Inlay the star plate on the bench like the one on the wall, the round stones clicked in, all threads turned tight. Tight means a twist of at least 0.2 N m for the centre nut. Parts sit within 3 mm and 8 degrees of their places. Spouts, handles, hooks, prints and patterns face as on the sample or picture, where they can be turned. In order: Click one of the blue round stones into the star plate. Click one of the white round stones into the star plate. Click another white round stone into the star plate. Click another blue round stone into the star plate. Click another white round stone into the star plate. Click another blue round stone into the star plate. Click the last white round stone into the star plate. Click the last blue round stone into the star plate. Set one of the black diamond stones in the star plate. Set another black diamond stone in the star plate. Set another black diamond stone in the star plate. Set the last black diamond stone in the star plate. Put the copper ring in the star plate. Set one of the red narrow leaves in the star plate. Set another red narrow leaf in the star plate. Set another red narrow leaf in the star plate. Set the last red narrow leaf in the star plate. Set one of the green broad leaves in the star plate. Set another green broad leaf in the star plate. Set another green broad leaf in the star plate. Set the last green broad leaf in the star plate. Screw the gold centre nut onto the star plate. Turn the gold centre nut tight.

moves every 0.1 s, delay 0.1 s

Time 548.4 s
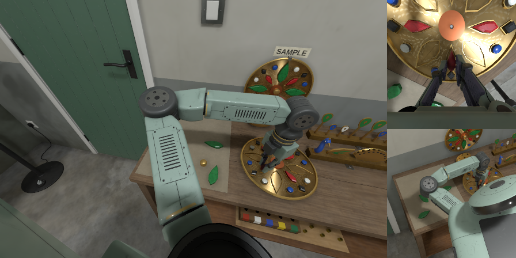C544 R565621326500600500540500408018e475559329

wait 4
R500502501
R500504501
R500505500
R500505500
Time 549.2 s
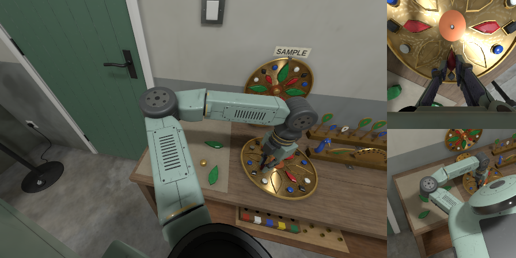C544 R565622326500600499540500408018e475560329

R500505500
R500505500
R500504500
R500503500
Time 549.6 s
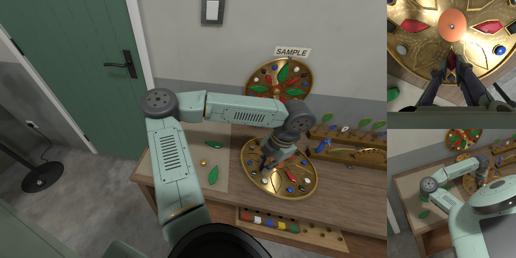C544 R565624326500600500540500408018e475561330

R500503500
R500503500
hold
hold
R500500500
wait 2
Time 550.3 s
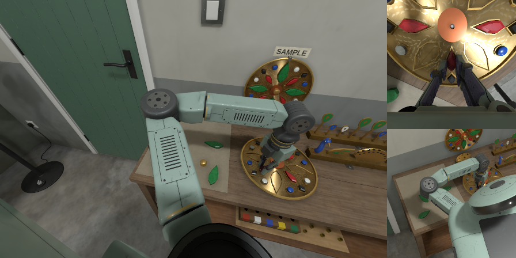C544 R565624326500600500540500408018e475561330

hold
R500500500500500500510
R500500500500500500507
hold
hold
